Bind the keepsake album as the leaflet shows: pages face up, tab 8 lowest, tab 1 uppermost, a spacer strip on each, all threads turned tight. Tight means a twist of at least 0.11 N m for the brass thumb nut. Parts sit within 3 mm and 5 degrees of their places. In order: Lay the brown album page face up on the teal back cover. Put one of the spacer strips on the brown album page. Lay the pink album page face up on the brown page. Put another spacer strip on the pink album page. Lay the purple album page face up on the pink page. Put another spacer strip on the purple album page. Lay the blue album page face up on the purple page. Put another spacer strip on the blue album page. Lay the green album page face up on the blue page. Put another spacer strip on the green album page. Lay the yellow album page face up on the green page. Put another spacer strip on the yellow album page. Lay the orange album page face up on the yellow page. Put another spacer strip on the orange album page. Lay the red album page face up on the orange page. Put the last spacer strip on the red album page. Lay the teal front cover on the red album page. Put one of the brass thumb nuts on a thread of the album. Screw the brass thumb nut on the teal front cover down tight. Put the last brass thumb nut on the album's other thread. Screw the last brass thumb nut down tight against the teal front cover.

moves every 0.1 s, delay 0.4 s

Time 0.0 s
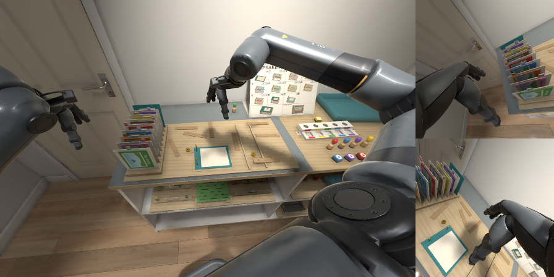C546 R510586371500600500457500590096t517487622i529606624m506607625r482607621e601546311 L407582333501600499543499410096t517513622i529394623m506393625r482393621e383578239 E475546

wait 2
Rr501490501
Rr504458495
Rr505437468
Rr504447448
Rr501475453
hold
Rr500500492
Rr500500497
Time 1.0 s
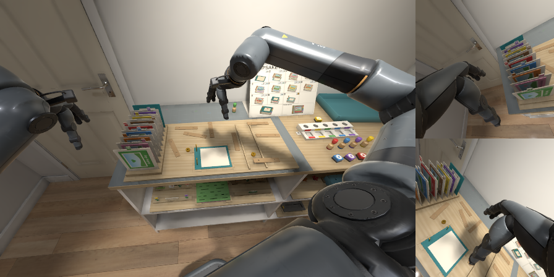C546 R510586371500600500457500590096t517487622i529606624m506607625r486565615e601546311 L407582333501600499543499410096t517513622i529394623m506393625r482393621e383578239 E475546

R497498498t500506502i499494501m500494500
R492496496t500511502i499489501m500488500
R485493493t500512502i499489501m500488500
R477490490t500512500i499488500m500488500
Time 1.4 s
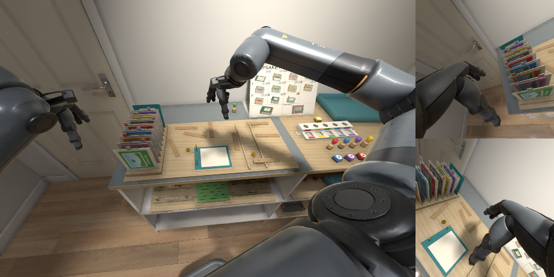C546 R510586371500600500457500590096t517487622i529606624m506607625r487540568e601546311 L407582333501600499543499410096t517513622i529394623m506393625r482393621e383578239 E475546

R470486487t500510500i499488500m500488500
R465484484t500509500i499489500m500488500
R465484484t500511500i499489500m500488500
R468485486t500510500i499489500m500488500
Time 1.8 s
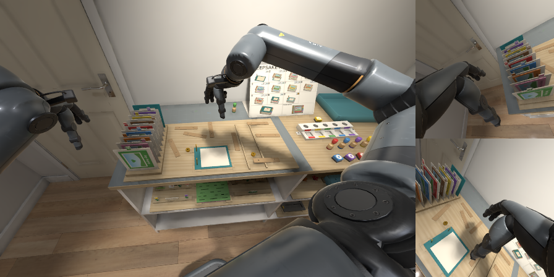C546 R506584369500600500457500590083t517497624i528596625m506597625r487540567e599547313 L407582333501600499543499410096t517513622i529394623m506393625r482393621e382578239 E475546

R476488489t500509500i499488500m500488500
R484491492t500509500i499488500m500488500
R492495495t500509500i499488500m500488500
R497499498t500510500i499494500m500495500
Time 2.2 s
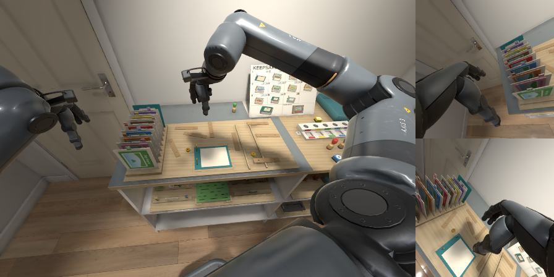C546 R493578363500600500458500591057t517509624i527582625m506583625r487540567e589550322 L407582333500600499543499410096t517513622i529394623m506393625r482393621e383578239 E475546

Rt500511500i500495500m500494500
Rt500505499i500496499m500497499
Rt500501500i500498500m500499500
Rt500503500m500499500
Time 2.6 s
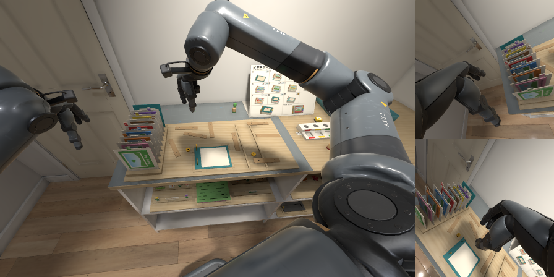C546 R485574359500600500458500591031t517520624i525567625m506568625r487540567e582550327 L407582333501600499543499410096t517513622i529394623m506393625r482393621e383578239 E475546

Rt500510498i500496499m500496499r500500499 L500499500
Rt500503500i500500499m500499500r500500501 L498496501502500501500
Ri500501500r500500501 L495492504506500503500e496494494
Rt500497501r500500501 L492487507509500506500e494490492
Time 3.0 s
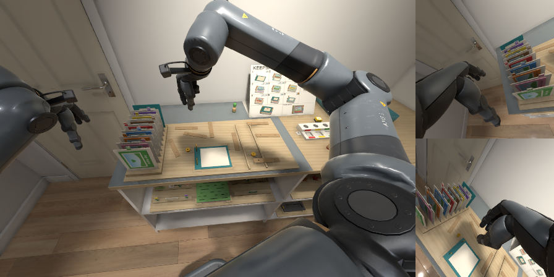C546 R485574359500600500458500591018t517528624i525562625m506563625r487540567e581550327 L407582333501600499543499410096t517513622i529394623m506393625r482393621e383578239 E475546

Rt500499500 L489481509512500508500e493486491
L488474510515501509500e492483488
L488468510518503512500e490480481
L490463509520505514500e490476478
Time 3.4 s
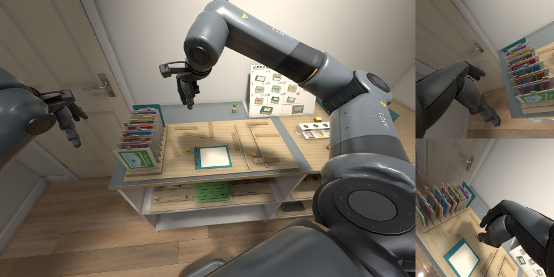C546 R485574359500600500458500591013t517532624i525562624m506562624r487540567e581550327 L405580335497600505542506410096t517513622i529394623m506393625r482393621e382577238 E475546

L493458507521507516500e491473476
L498455505522510517500e493470474
L504454501522512517500e494468470
L511455496521515517500e497465465
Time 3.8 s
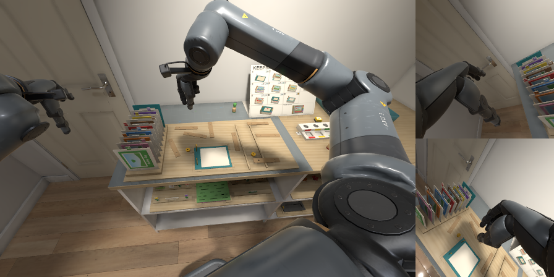C546 R485574359500600500458500591014t517532624i525563625m506562624r487540567e581550327 L399568340482594528537533413096t517513622i529394623m506393625r482393621e378569233 E475546

L517459491519517515500e501466464
L522466486515519511500e505466463
L526476481510521507500e509466461
L527487476504521504500e513466460
